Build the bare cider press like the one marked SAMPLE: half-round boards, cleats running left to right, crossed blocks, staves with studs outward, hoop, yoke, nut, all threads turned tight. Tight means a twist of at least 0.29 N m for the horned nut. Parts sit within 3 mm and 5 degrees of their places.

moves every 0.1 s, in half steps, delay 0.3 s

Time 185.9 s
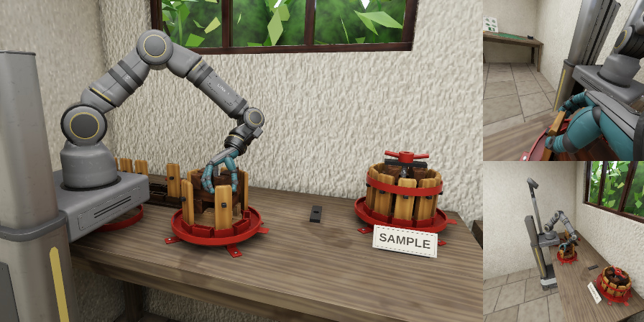C515 R488571444514586451403501474044t513511605i520567605m505567605e443486474

R494436505500498500500t500502500i500498500m500498500
R479432521503494500500t500508500i500493500m500492500
R457432545507486502500t500512500i500488500m500488500
R428440576512476508500t500502500i500499500m500499500
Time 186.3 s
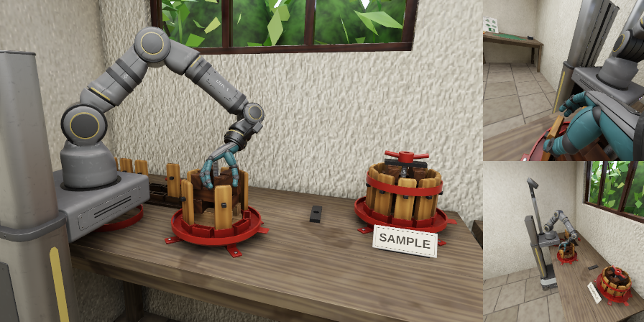C515 R487567445514586451404501474052t513507605i520571605m505571605e441484473

R406452600515470511500t500506499i500497499m500498499
R391470616516466515500t500502500i500496500m500497500
R388486624517464517500t500504500i500495500m500495500
R387502627516462518500t500503500i500496500
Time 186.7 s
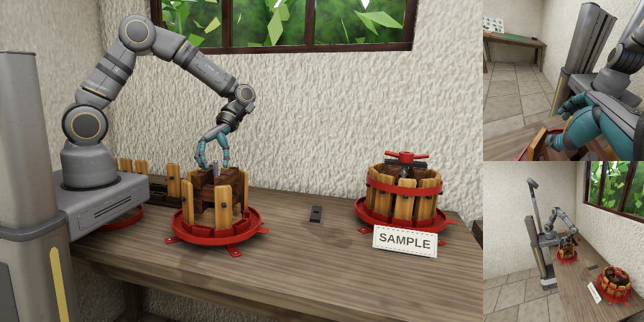C515 R481555451517588456406501467035t513515605i520563606m505563605e431476471

R387514627516462518500t500505500
R386522628516460518500t500501500m500499500
R385526626517460520500t500502500i500499500m500499500
R385528624517458520500t500499500i500500501
